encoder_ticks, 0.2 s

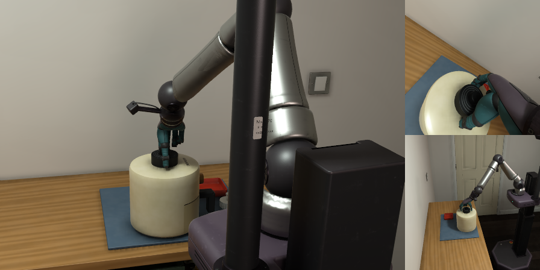R joints 12 43 30 96 -81 31 87, 633 67 220, -1 0 -100, 97 -25 -1, 84, tips 15 -2 125, 24 96 125, 6 97 125, -10 40 66, -21 39 59. Torso joints 881. Base. Camera -693 472 778, 88 -34 -33, -35 -93 3
2187,2536,2392,3145,1132,2406,3037,84,15,-2,125,24,96,125,6,97,125,-10,40,66,-21,39,59,881,0,0,2048

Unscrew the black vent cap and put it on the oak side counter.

2062,2580,2341,3040,1248,2677,3298,84,15,-2,125,24,96,125,6,97,125,-10,41,65,-21,39,59,881,0,0,2048
